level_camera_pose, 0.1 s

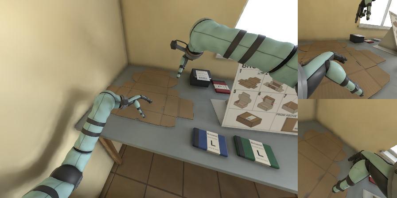R 151 267 455, -20 98 -4, 31 11 94, 55, tips 13 -6 104, 13 87 105, 5 36 63. L -3 414 349, 73 65 -23, -33 4 -94, 81, tips 13 11 103, 18 -89 104, 3 -90 105. Base. Head -3 30. Camera 456, 1 71 71, 100 -1 0
R538567364480598496531511594055t500500500i500500500m500500500 L499603337573565477467504406081t500500500i500500500m500500500 B500500500 E500500

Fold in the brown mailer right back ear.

R538570367480598495532511594047t500503500i500498500m501500500 E499500
